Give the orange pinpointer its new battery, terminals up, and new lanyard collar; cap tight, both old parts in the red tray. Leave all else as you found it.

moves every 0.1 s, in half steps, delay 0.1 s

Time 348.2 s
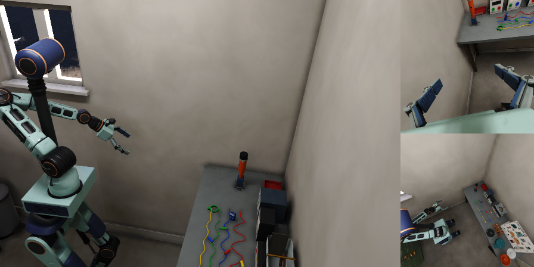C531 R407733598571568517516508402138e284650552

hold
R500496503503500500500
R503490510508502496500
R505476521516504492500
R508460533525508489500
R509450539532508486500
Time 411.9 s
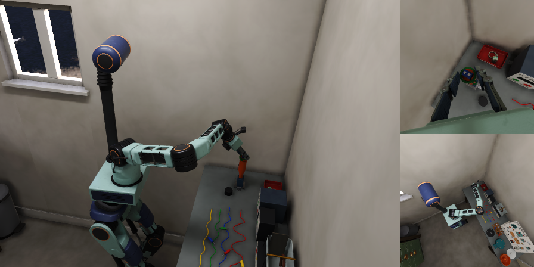C531 R562738592553579533553500415045e484674491

R499514502
R499512502
R499508502
hold
hold
R499504502500500500517
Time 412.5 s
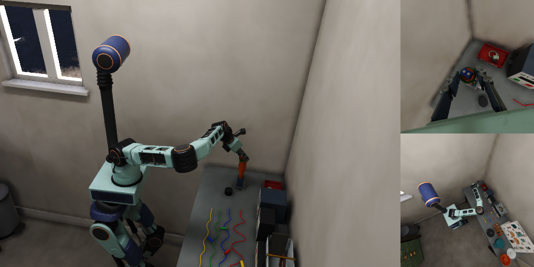C531 R562740592553578533553500415045e485675491

hold
hold
hold
hold
hold
hold
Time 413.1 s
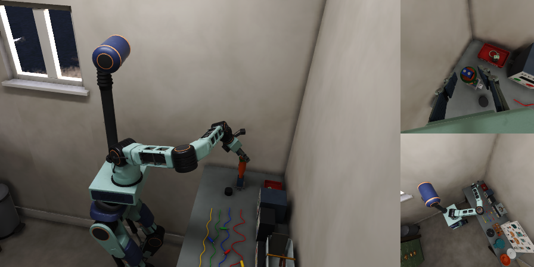C531 R561741592553578533553500415063e485675491

hold
R495490496
R490480493
R482474487499502504500
R477480484497504508512
R477508481494510515500e499494502
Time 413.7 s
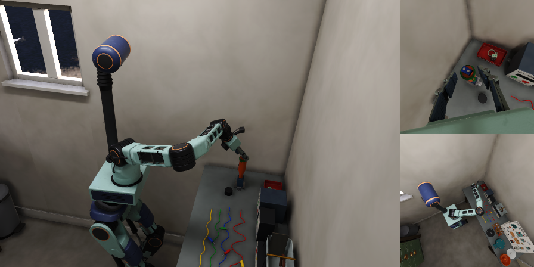C531 R559737590552580532552501415063e483672490

R478542476491514523500
R480566476489516529500
R480574473488518531500
R480578473489518532500e527524527
R479578475489518532500e530534527
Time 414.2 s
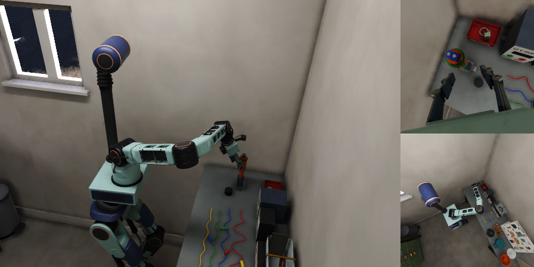C531 R553751583535592518539503408075e485673494

R479576475488518531500e530534530
R479576475488518531500e529534531
R480576476488518531500e528538530
R482568477488516526500e524538528
R487548483491512519500
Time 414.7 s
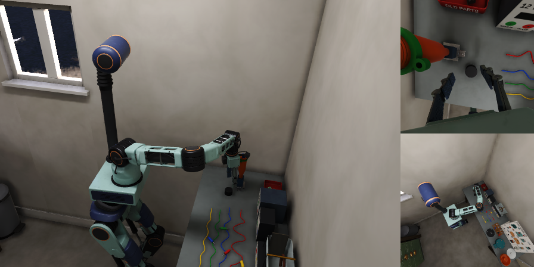C531 R548772577508600504522502402075e493683502

R490532490495508514500
R495514494
R498504499
hold
hold
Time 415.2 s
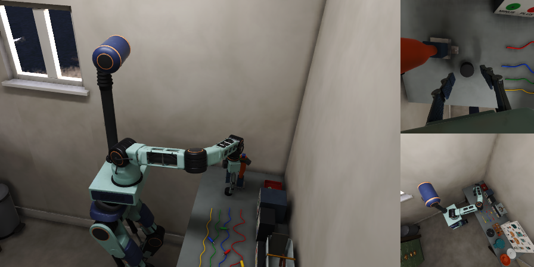C531 R546778574500600500517500401075e496687505

R500508500500500500483
R500518500
R500532500
R499538502
R497534500
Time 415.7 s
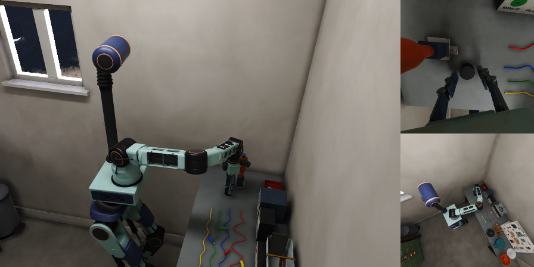C531 R546783575500600500517500401058e496689505

R498522499
R500510500
hold
hold
hold
R500500500500500500460
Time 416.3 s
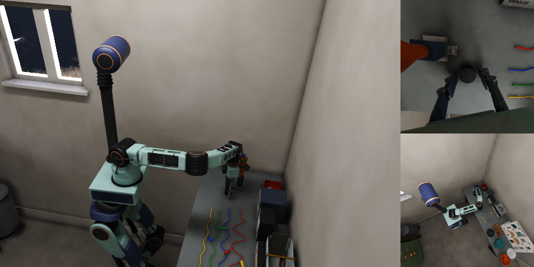C531 R546787575500600500517500401058e497691506

R500500500500500500460
R500500500500500500460
R500500500500500500460
R500500500500500500490
R500500500500500500490
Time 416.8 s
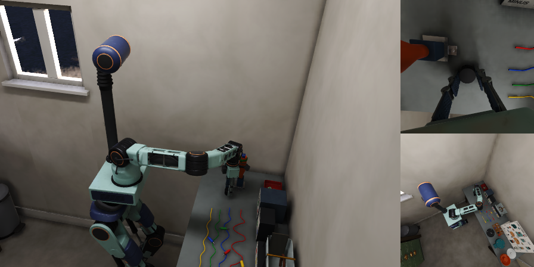C531 R546787575500600500517500401042e497691506

R500500500500500500490
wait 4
R500488500e500502497
R500474500
R498452503500496500500
R496430509500492500500
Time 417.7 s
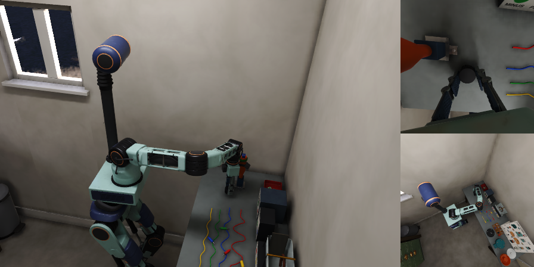C531 R546783575500600500517500401041e497691505

R494414518499488502500e494460508
R493404527499482502500e495460514
R492400531500478500500e494456518
R492398534500478500500e495456524
R497400535500478500500e499462532
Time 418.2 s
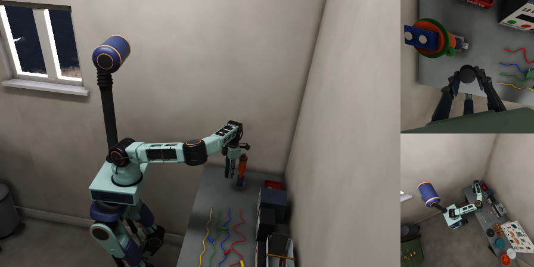C531 R544758581501600500532500405041e495679507

R505400538500476500500e500464537
R517404537499476502500e503470547
R534414535500476503500e508480558
R556436528500476500500e514494565
R572458520500478500500
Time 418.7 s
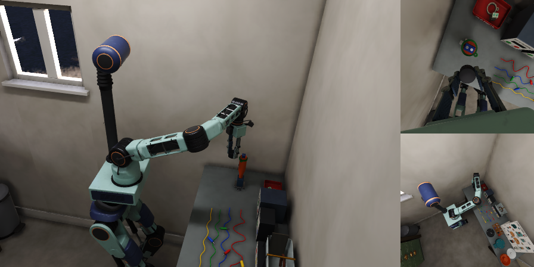C531 R549732591499600500553501415041e495670519

R573484511500482500500
R561508505500488497500
R538516498500492497500
R517514497
R504510498500500497500
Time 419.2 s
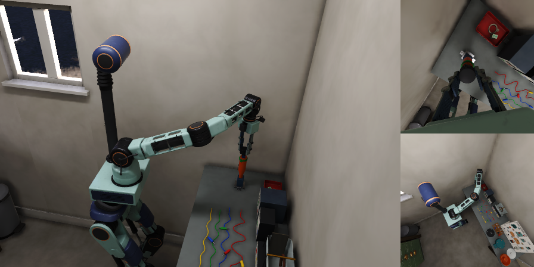C531 R563730593499600500564501423041e499674534

hold
hold
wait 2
R502502501
R502510501
R500516500
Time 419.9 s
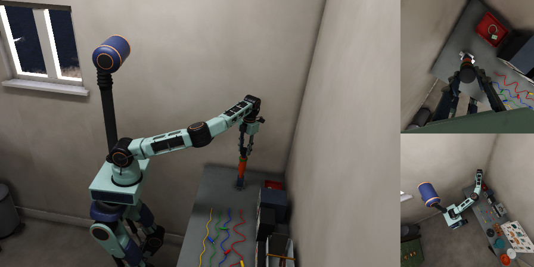C531 R564731593500600500563500423041e500674534

R501522498
R500522500
R500518500
R500512500
R502508501
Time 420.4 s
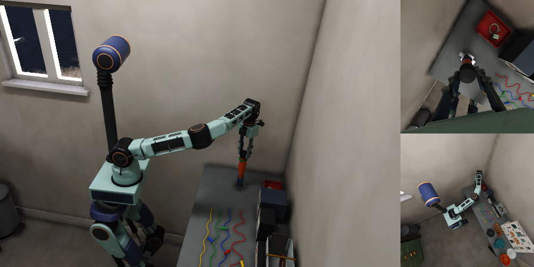C531 R564736593500600500563500423041e500676533

hold
hold
R502506501500534500500e500504497
R502506501500568500500
R502506501498592499500e497494500
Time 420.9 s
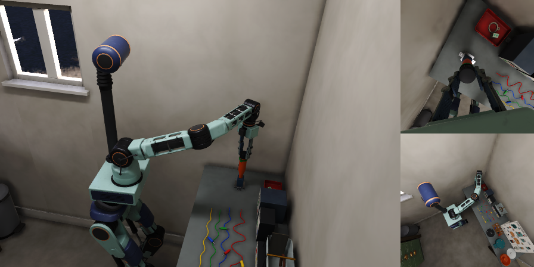C531 R564736593500600500555500417041e500676533

R502506501498604499500
R502506501498608499500e497492500
R502506501498610499500
R502506501498612499500
R502506501497612500500e497490508
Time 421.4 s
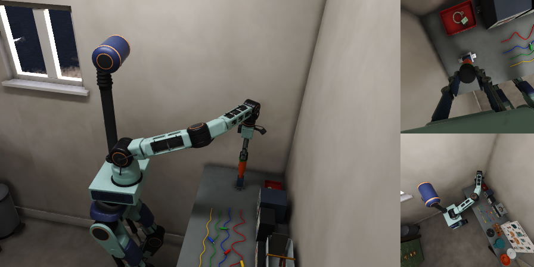C531 R564737593500600501464501407041e499673533

R502506501497610500500
R502506501497612500500
R502506501497612500500e497490510
R502506501497610500500
R502506501499612502500
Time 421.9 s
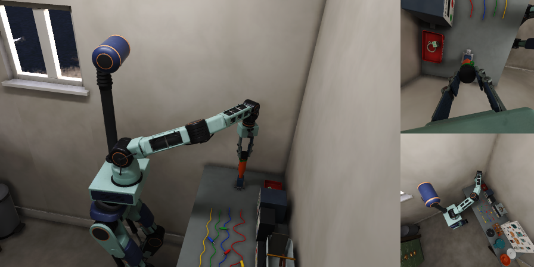C531 R564737593501600501401501483041e498669534

R502506501499610502500e497492510
R502504501499610502500
R502504501499610502500
R502504501500610500500e497490510
R502504501500610500500
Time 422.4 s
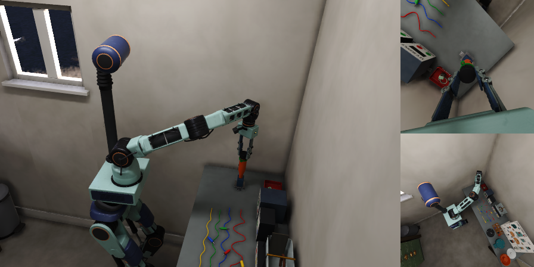C531 R564737593500600500436500577041e496665536

R502504501500610500500
R502504501498610499500
R502504501498610499500e495488511
R502504501498612499500
R502504501498610499500
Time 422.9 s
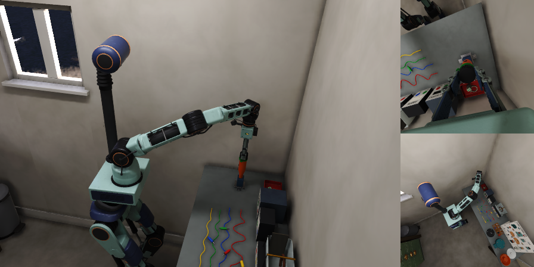C531 R564737593500600500535500594041e494662539

R502504501497610500500
R502504501497610500500e494492515
R502504501497610500500
R502504501497610500500
R502504501497610500500
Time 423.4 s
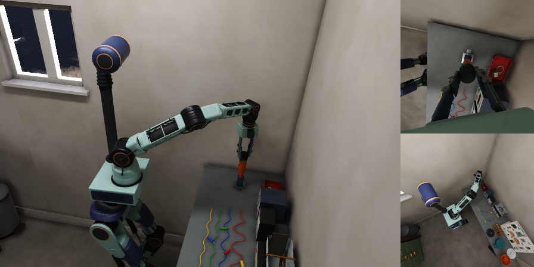C531 R564737593500600500599500517041e492658543

R502504501498612499500e494492515
R502504501500606500500
R502504501500580500500
R500506503497552500500e489486529
R499506502499538502500e477476555
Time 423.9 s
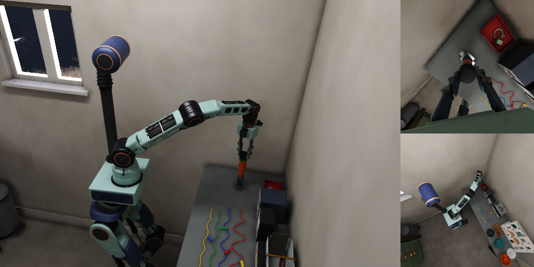C531 R564737593500600500572500430041e490655547

R499506502497536500500e469476576
R500504503498526499500e474486563
R500504503498512499500
hold
hold
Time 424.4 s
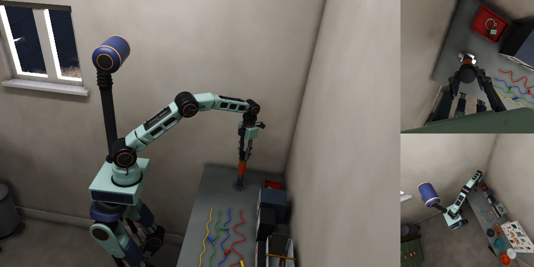C531 R564737593500600500551501414041e485651559

R502504501498500499514
hold
hold
hold
R499500502500492500500
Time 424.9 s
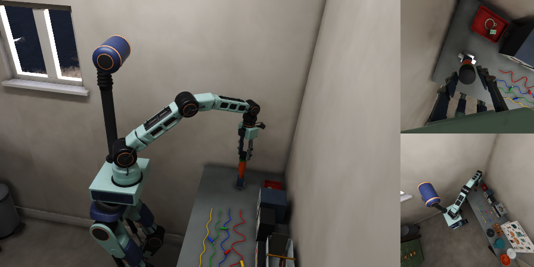C531 R564738593500600500550500414055e484651560

R499500502500462500500
R500500500502432501500
R501500498502410501500
R501500498500398500500
R500500500500390500500
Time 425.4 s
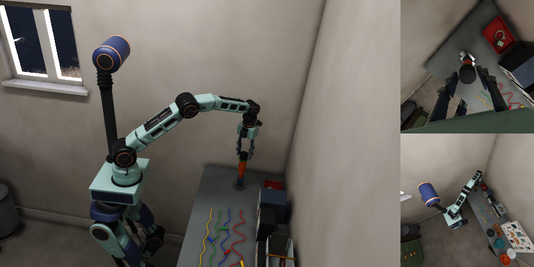C531 R564738593500600500583500445055e485651558

R500500500502390501500
R500500500502392501500
R500500500502392501500
R500500500502390501500e510508475
R501500498500390500500
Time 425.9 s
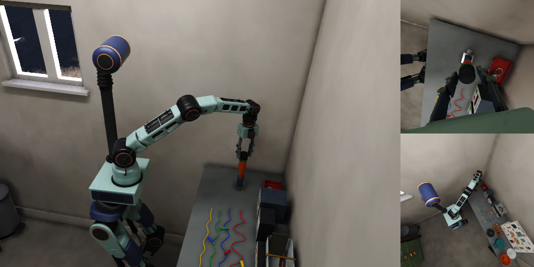C531 R564738593500600500590500544055e487653553

R500500497500392500500
R499500502502390501500
R500500500502392501500
R500502500502390501500e511514478
R500502500502390501500
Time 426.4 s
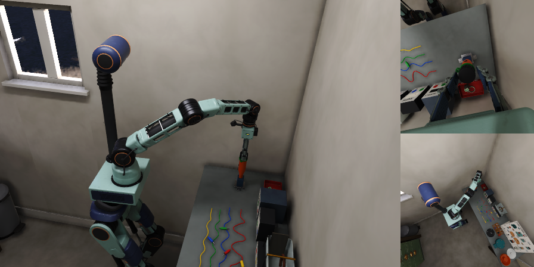C531 R564738593500600500507500600055e490654548

R500500500502390501500
R500500500500392500500
R500500500500392500500
R500500500502392501500e510516483
R500500500502390501500
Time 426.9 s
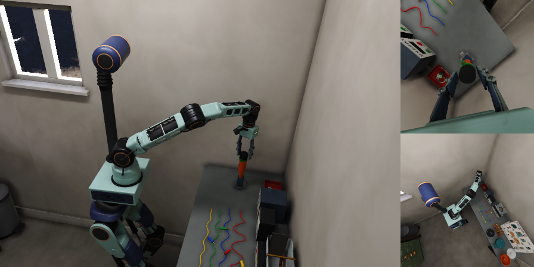C531 R564738593500600500417500556055e492658544

R501500498500392500500
R499500502500390500500
R500502500502390501500e509518484
R501502498502390501500
R500500500502390501500
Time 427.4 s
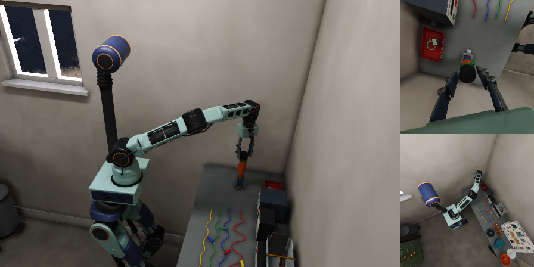C531 R564738593500600500410500457055e494662539

R499500502502390501500
R500500500501392498500e509516484
R501500498501392498500
R500500500502390501500
R500500500502396501500
